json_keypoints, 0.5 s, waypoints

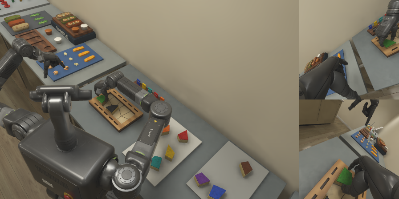R 454 215 54, 1 3 -100, 18 98 3, 32, tips 15 14 124, 16 78 126, 6 45 62, -11 42 56, -22 42 51. L 392 468 179, 0 0 -100, -98 18 0, 72, tips 15 12 123, 15 -106 124, 6 -43 74, -10 -40 66, -21 -39 60. Base. Camera -225 -393 986, 63 28 -73, 47 -88 6
{"right": {"points": [453.3, 211.8, 173.6, 449.5, 189.5, 52.9, 458.6, 240.5, 54.3], "thumb": [15.2, 14.5, 124.3], "index": [15.8, 78.1, 125.9], "middle": [6.2, 44.6, 62.5], "ring": [-10.5, 42.4, 56.1], "little": [-22.0, 41.6, 51.0]}, "left": {"points": [391.9, 467.9, 298.9, 346.6, 476.0, 179.0, 436.7, 459.3, 178.8], "thumb": [15.1, 12.3, 123.0], "index": [15.4, -105.6, 123.8], "middle": [6.0, -43.2, 74.2], "ring": [-9.8, -40.0, 66.2], "little": [-21.5, -39.2, 59.7]}, "base": [0.0, 0.0, 0.000]}

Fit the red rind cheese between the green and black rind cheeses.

{"right": {"points": [452.4, 135.1, 200.1, 437.3, 108.3, 79.3, 471.0, 166.7, 80.9], "thumb": [15.2, 3.4, 124.3], "index": [15.0, 89.4, 124.9], "middle": [6.2, 43.2, 72.4], "ring": [-10.3, 40.4, 64.3], "little": [-21.1, 39.3, 57.6]}, "left": {"points": [391.8, 468.0, 299.0, 346.6, 476.1, 179.1, 436.6, 459.4, 178.9], "thumb": [15.0, 12.0, 123.1], "index": [15.5, -105.7, 124.1], "middle": [5.9, -43.0, 74.8], "ring": [-9.8, -40.3, 66.1], "little": [-21.3, -39.2, 59.7]}, "base": [-0.1, -0.1, 0.000]}
